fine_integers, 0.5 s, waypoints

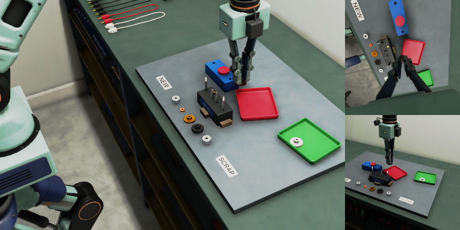R 576 -128 129, -1 0 -100, 100 -4 -1, 10. Base. Camera 78 -808 761, 31 68 -67, 88 -47 -7
57637,-12794,12910,-22588,-21731,21,1033,0,0,0

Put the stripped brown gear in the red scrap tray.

60340,-14525,5524,-22669,-21806,-66,713,1,-4,-1
